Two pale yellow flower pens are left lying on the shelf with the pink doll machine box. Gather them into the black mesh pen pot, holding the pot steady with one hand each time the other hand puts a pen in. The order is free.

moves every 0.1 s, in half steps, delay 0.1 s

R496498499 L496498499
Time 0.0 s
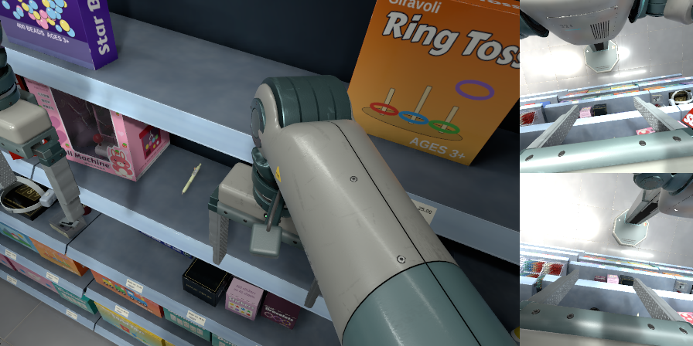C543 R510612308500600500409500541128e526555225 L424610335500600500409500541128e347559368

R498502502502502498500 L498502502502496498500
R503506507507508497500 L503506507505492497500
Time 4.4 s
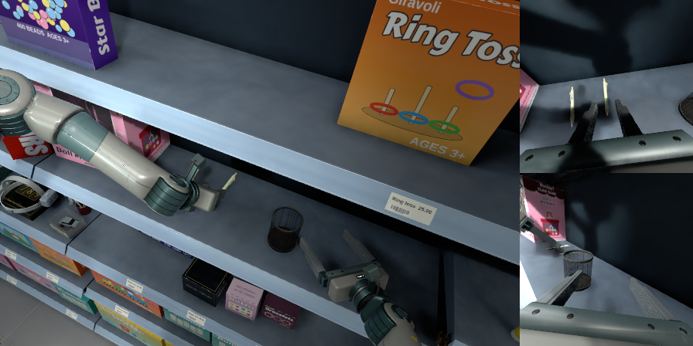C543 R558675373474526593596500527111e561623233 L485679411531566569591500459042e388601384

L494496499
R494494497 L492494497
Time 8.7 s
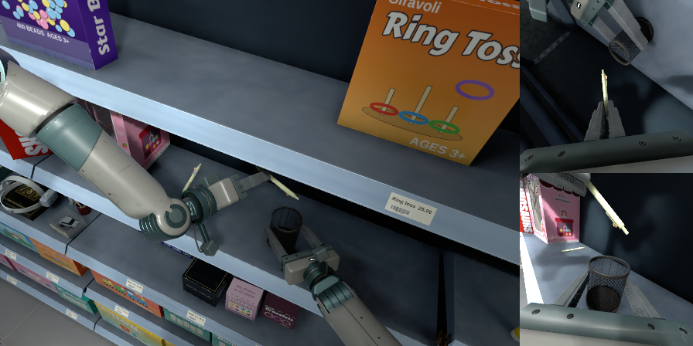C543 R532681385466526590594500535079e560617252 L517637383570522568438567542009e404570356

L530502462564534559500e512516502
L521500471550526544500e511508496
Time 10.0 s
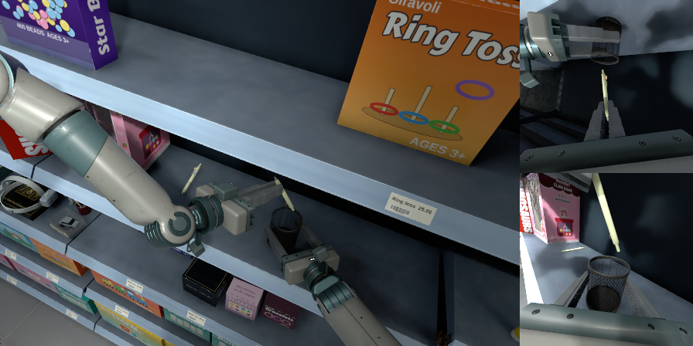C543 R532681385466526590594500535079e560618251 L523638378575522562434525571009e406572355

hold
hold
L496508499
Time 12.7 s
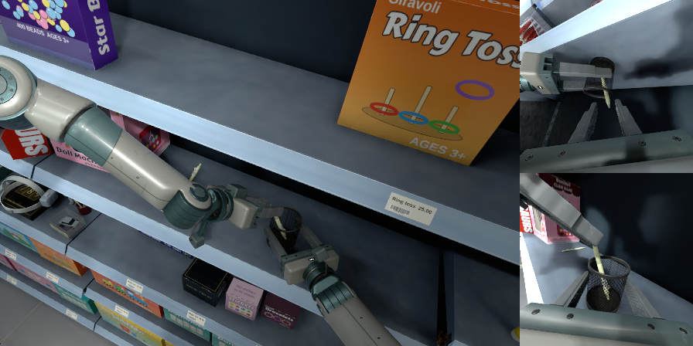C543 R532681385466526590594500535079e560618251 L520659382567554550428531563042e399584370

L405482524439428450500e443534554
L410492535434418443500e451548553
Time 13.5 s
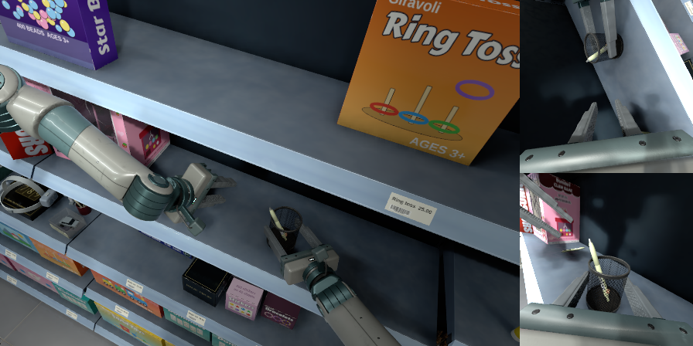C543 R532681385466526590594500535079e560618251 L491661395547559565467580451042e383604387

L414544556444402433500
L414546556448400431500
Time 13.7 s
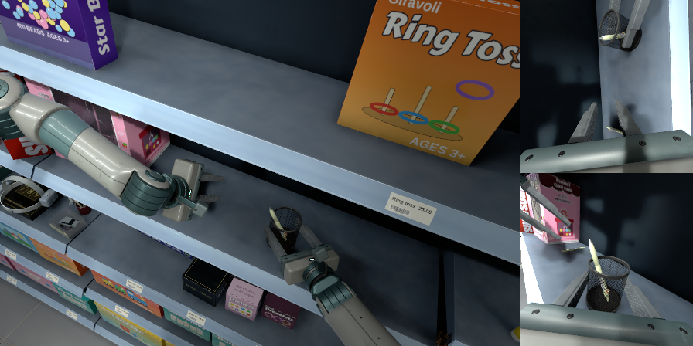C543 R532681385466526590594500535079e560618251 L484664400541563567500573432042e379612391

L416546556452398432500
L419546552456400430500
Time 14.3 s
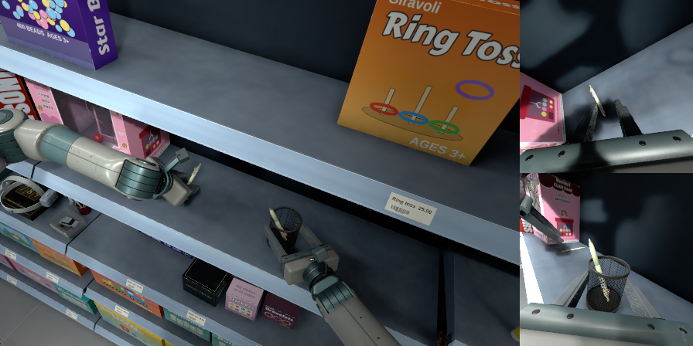C543 R532681385466526590594500535079e560618251 L465676413522572566586518452042e369634396

L470514513488460472500
L483506507494478485500
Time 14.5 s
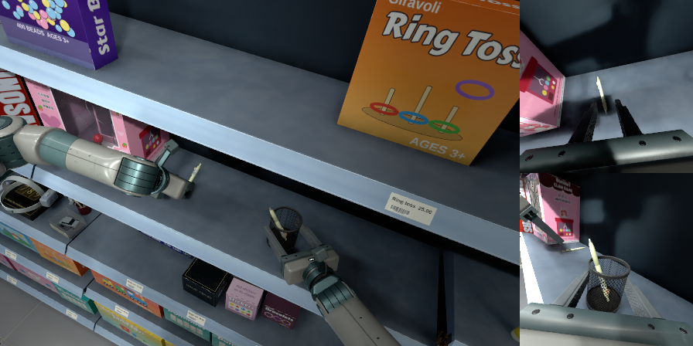C543 R532681385466526590594500535079e560618251 L461678415519573566594505467042e367638396

hold
L496500499
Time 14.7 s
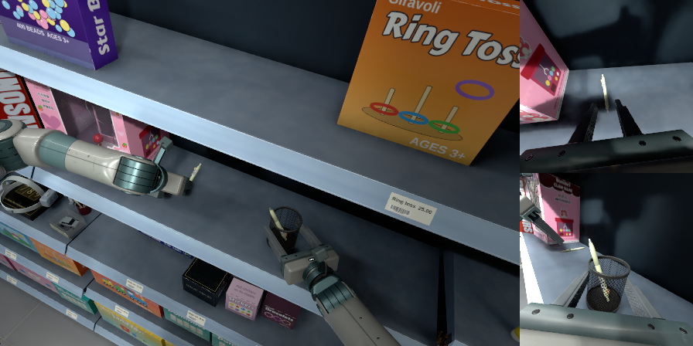C543 R532681385466526590594500535079e560618251 L460678416518573566596500473042e367639396

hold
hold
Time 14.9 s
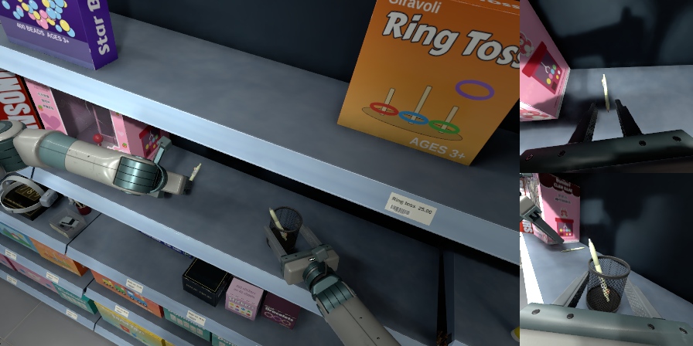C543 R532681385466526590594500535079e560618251 L460679416518573566596500473042e367639396

hold
hold
L498498500
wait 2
L499508508496500501497
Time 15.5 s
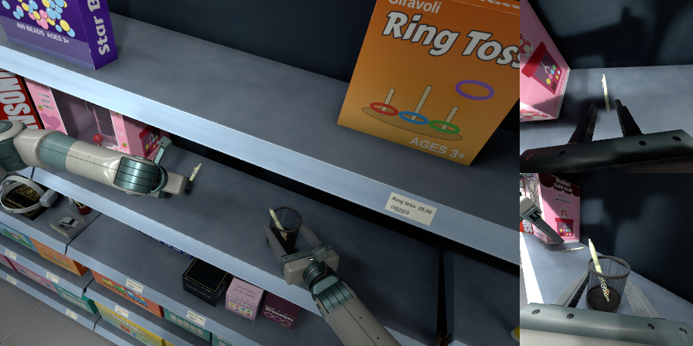C543 R532681385466526590594500535079e560618251 L460679416518573566596500473042e367639396

L501520516491500503494
L504534527485500504500
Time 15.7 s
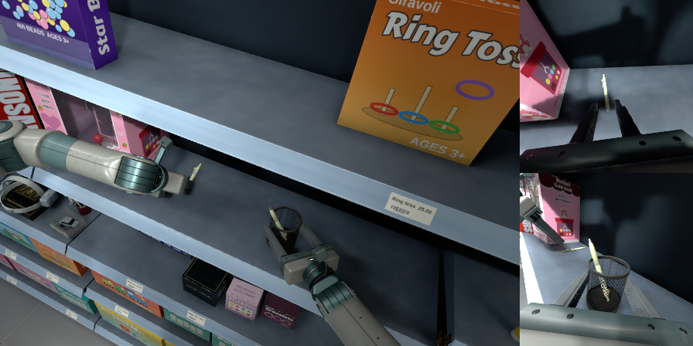C543 R531681385466526590594500535079e560618251 L460680417517575564596500473036e367639396

L505542533483500503497
L505544533483500503500
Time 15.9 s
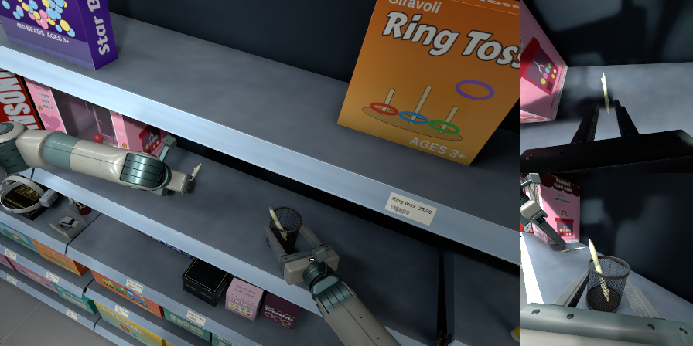C543 R532681385466526590594500535079e560618251 L461684420516578560596500473033e367641396

L504540527488500502500
L501532516491500503500
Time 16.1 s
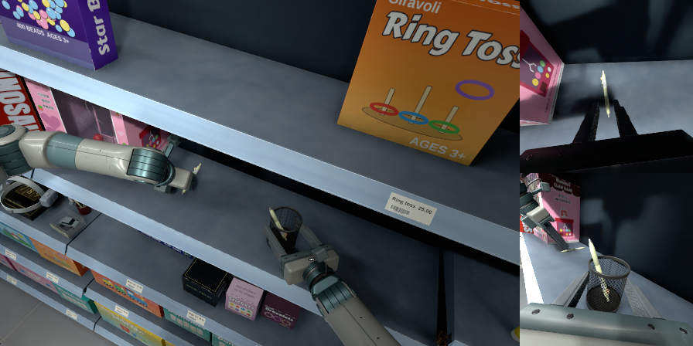C543 R532681385466526590594500535079e560618251 L462688423515581557596500474033e367642396

L499520508496500501500
L497510504
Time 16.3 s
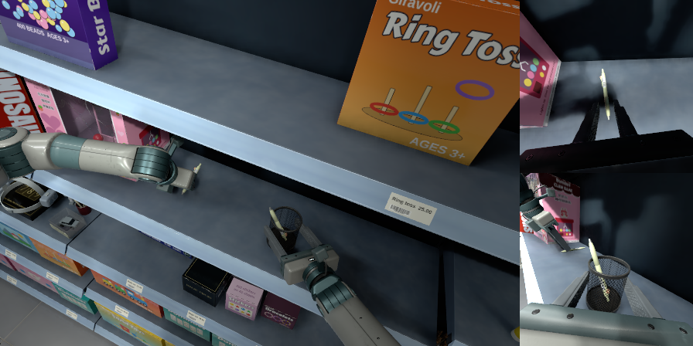C543 R532681385466526590594500535079e560618251 L462690424515582555596501474033e368643396

L498502500500500500467
hold
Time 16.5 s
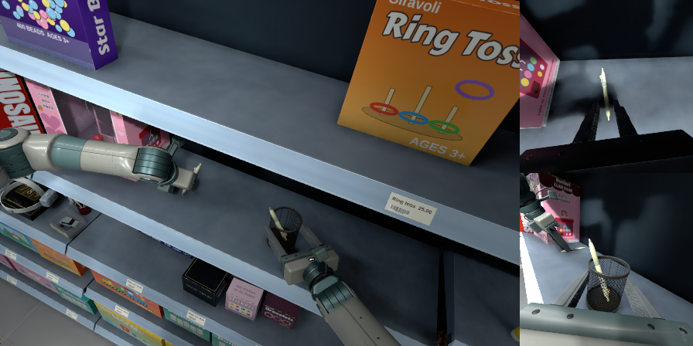C543 R532681385466526590594500535079e560618251 L462691424515582555596501474021e367644396

L498498500
hold
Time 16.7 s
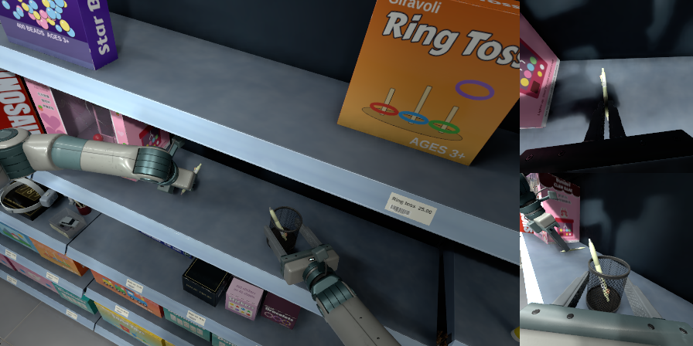C543 R532681385466526590594500535079e560618251 L462691424514582555596501474009e368644396

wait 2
L498496500500500498500
L498486498505500497500
L496470497513500496500
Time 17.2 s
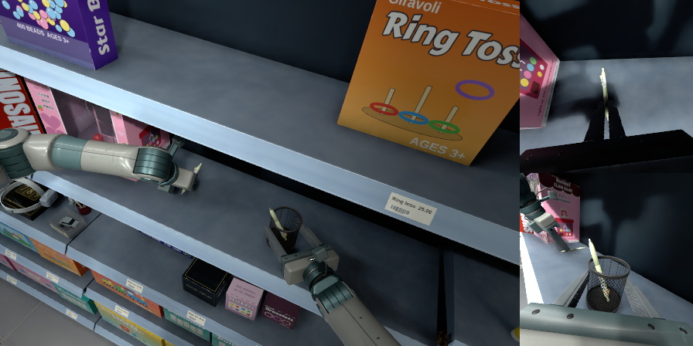C543 R532681385466526590594500535079e560618251 L462690424515582555596500474009e367644396

L496446497523502495500
L498426498531506497500
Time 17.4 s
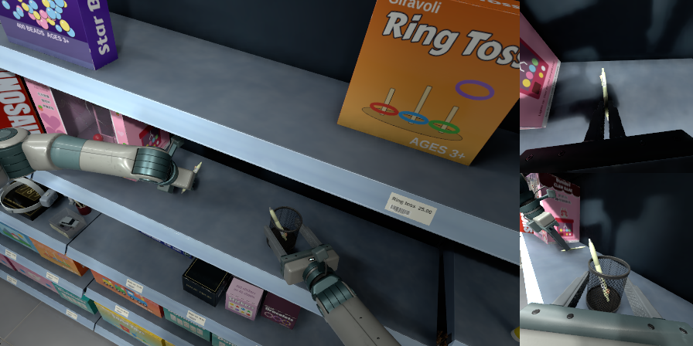C543 R532681385466526590594500535079e560618251 L462688424516579559596500474009e367642396

L505410493542518506500
L515400484550534520500
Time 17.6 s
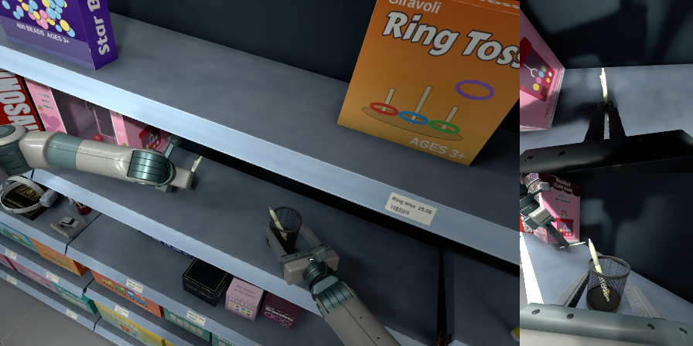C543 R532681385466526590594500535079e560618251 L462681424518573566596502472009e367639396

L533394469558554541500e527410494
L551394455564568559500e541392486
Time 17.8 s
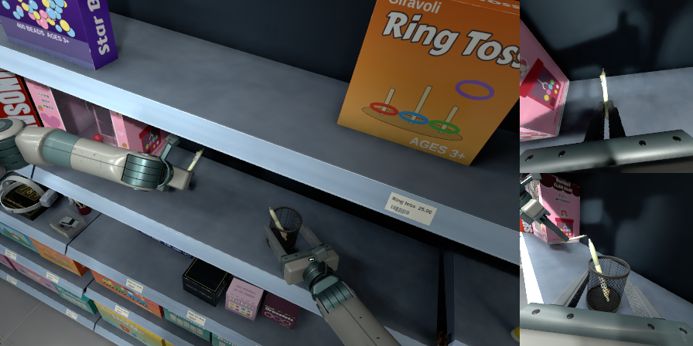C543 R531681385466526590594500535079e560618251 L464673422521564574592513462009e369632396

L572396440568576571500e557378474
L584402430571576580500e564374463
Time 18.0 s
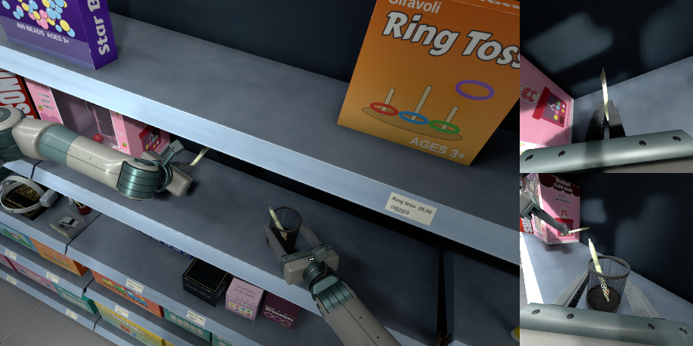C543 R531681385466526590594500535079e560618251 L469664418527553581578538450009e373621394

L593404421574574582500e572372451
L595410420576572585500e572372440
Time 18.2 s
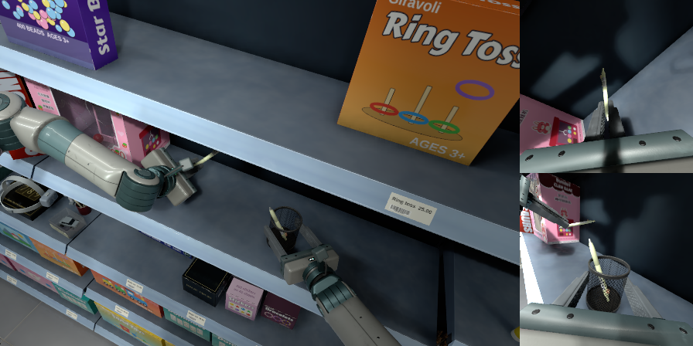C543 R531681385466526590594500535079e560618251 L476655412534542584553565446009e379610390

L594418417576566585500
L592428419576562587500
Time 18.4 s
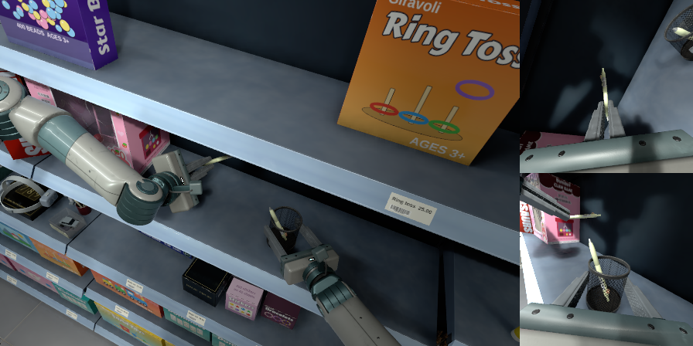C543 R531681385466526590594500535079e560618252 L485648405543532584523587455009e385599385

L589440421573558588500
L589452423571556588500e559394410
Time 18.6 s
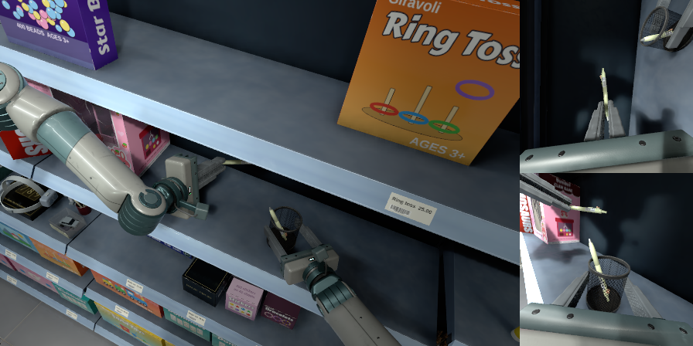C543 R531681385466526590594500535079e560618252 L493642399550525583493597475009e391589378

L589466423571556590500
L587478424571554588500
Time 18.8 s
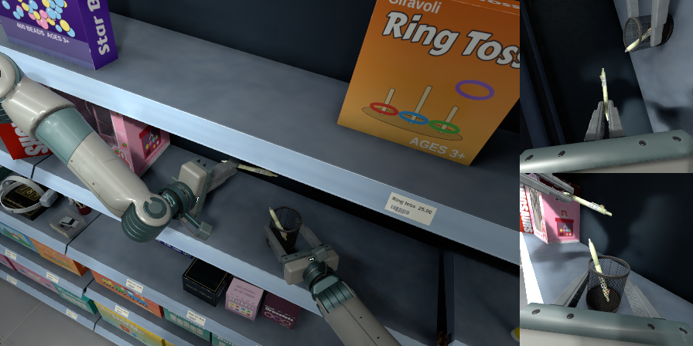C543 R531681385466526590594500535079e560618252 L501638392558522579465594499009e396580369

L584488430574552586500
L577496435575550580500e554452415
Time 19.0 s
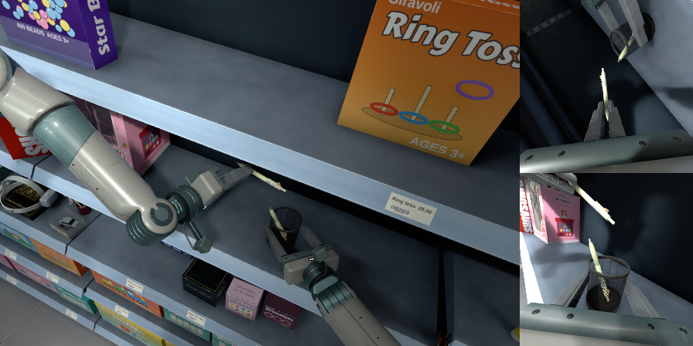C543 R531681385466526590594500535079e560618252 L509636386564522574444579526009e401574361

L568500442570546572500e544474440
L556502450563540560500e533500471
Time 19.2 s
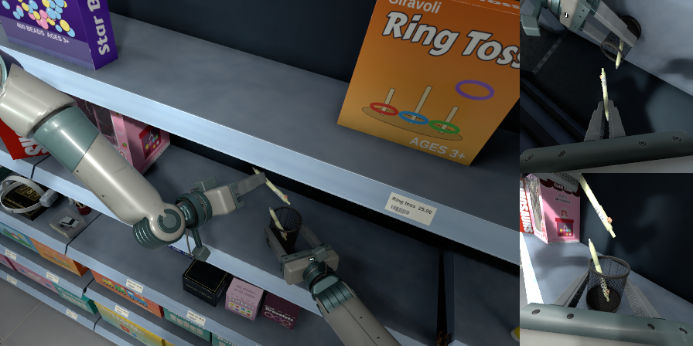C543 R531681385466526590594500535079e560618252 L516636380569522569433555550009e405570354

L540502464549530546500e520518499
L526500476534520530500e510524512
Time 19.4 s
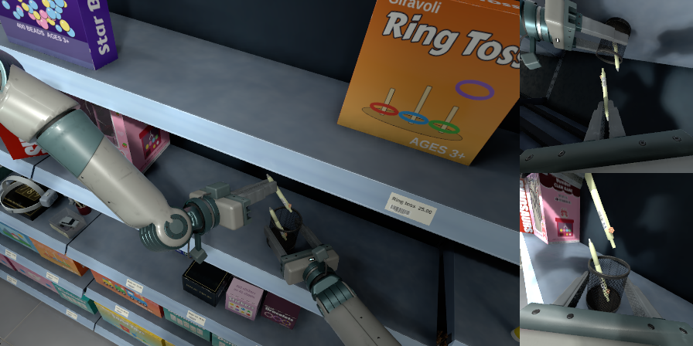C543 R531681385466526590594500535079e560618252 L521637376573522565432532566009e407571353

L512498488520512515500e506520513
Le505514509
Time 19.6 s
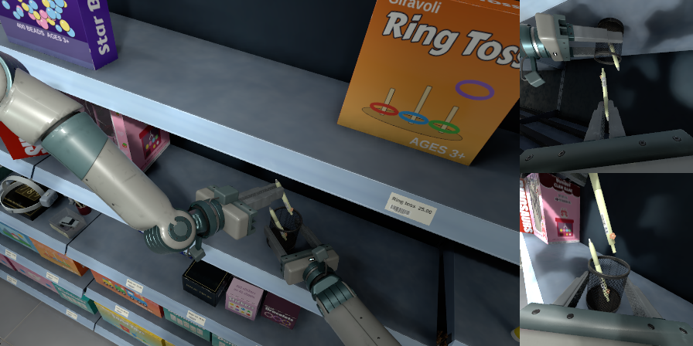C543 R532681385466526590594500535079e560618252 L524637374575523563434520572009e407572354

hold
L496498497500500500500
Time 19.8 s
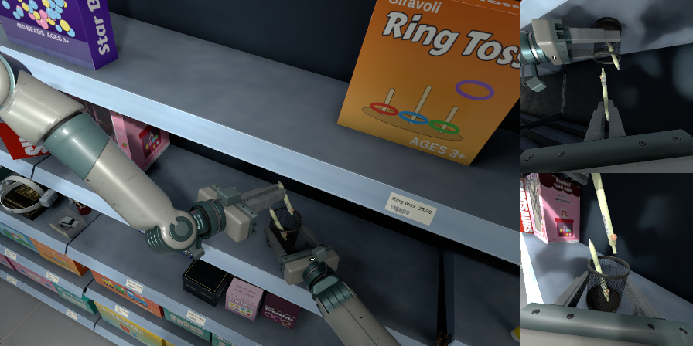C543 R531681385466526590594500535079e560618252 L524637374575522562434517574009e407572355

hold
hold
L498508498
